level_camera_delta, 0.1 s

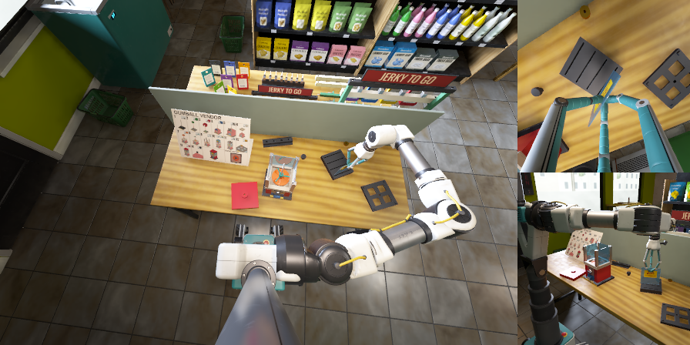R 486 968 422, 0 100 0, 43 0 -90, 0, tips 0 -6 199, 4 4 199, -4 4 199. Base. Camera 1125, -1 93 36, 100 1 0

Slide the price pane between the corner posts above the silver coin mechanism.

R453452484500465500542t500527488i470481482m532480481
